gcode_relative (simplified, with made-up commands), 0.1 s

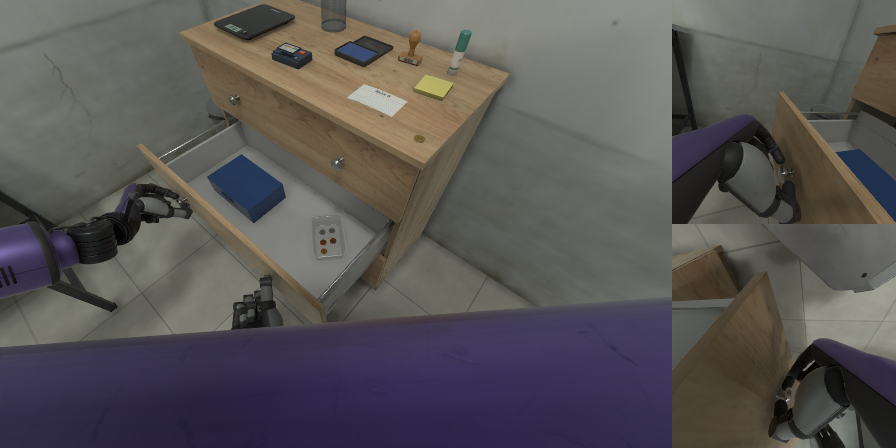R 502 181 482, 96 5 29, 27 26 -93, 10, tips 29 57 195, 30 109 197, 11 79 109, -18 75 98, -39 73 89. L 812 500 474, 50 -50 -71, -71 -71 0, 23, tips 28 -47 196, 29 -117 198, 11 -76 129, -17 -71 115, -37 -68 104. Camera 188 -5 1226, 55 -4 -84, -7 -100 0

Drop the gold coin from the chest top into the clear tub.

T1 G91 G1 X0.1 Y0.0 Z0.0 A0.0 B0.0 C0.0 S0.0
T2 G91 G1 X-8.1 Y3.3 Z16.1 A0.6 B0.5 C-0.4 S22.8
